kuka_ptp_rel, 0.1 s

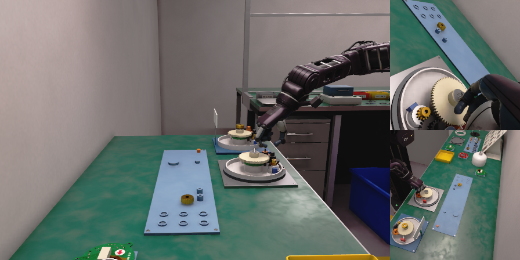R joints 23 87 -38 133 59 -51 30, 382 -269 71, -4 -5 -100, 92 38 -5, 10, tips 14 23 90, 14 56 92, 6 37 62, -9 34 55, -18 33 50. Torso joints 594. Base. Camera 445 591 332, 16 -96 -24, -99 -16 -1

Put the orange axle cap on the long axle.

PTP_REL {A1 1.80, A2 -1.24, A3 1.49, A4 -1.10, A5 1.22, A6 -3.56, A7 0.90}
GRIP(11.7)
SET_thumb({thumb_x 0.1, thumb_y -0.9, thumb_z 0.0})
